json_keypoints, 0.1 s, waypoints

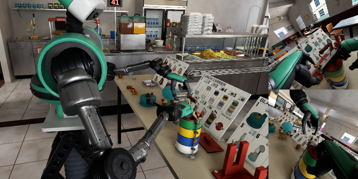R 452 -7 194, 30 44 -85, 71 49 50, 30, tips 15 16 124, 15 79 125, 6 44 74, -10 40 66, -21 39 60. L 498 94 256, 16 -33 -93, -86 41 -29, 30, tips 15 -16 125, 15 -77 126, 6 -44 74, -10 -40 66, -22 -39 60. Base. Camera 85 -799 646, 17 92 -35, 98 -17 2
{"right": {"points": [416.8, -59.7, 296.0, 434.5, -19.9, 181.4, 470.4, 5.0, 206.7], "thumb": [15.1, 16.1, 124.3], "index": [14.6, 79.3, 125.4], "middle": [6.3, 43.9, 73.8], "ring": [-10.1, 40.0, 65.9], "little": [-21.1, 39.2, 59.9]}, "left": {"points": [479.6, 132.9, 367.8, 477.0, 104.0, 248.7, 519.8, 83.5, 263.0], "thumb": [14.8, -16.0, 124.5], "index": [14.6, -77.4, 125.7], "middle": [6.4, -43.6, 74.4], "ring": [-10.0, -40.4, 66.1], "little": [-21.7, -39.2, 59.5]}, "base": [0.0, 0.0, 0.000]}

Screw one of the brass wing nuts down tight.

{"right": {"points": [419.3, -57.2, 283.8, 436.3, -18.0, 168.9, 472.1, 6.6, 193.5], "thumb": [15.2, 16.2, 124.3], "index": [14.7, 77.5, 125.4], "middle": [6.3, 43.9, 73.9], "ring": [-10.2, 40.2, 65.5], "little": [-21.6, 39.1, 59.1]}, "left": {"points": [480.4, 132.3, 367.7, 477.8, 103.8, 248.6, 520.1, 83.4, 262.7], "thumb": [14.7, -16.3, 124.4], "index": [14.7, -77.3, 125.6], "middle": [6.4, -43.7, 74.5], "ring": [-10.1, -40.6, 66.0], "little": [-21.3, -39.1, 58.7]}, "base": [0.0, 0.1, 0.000]}
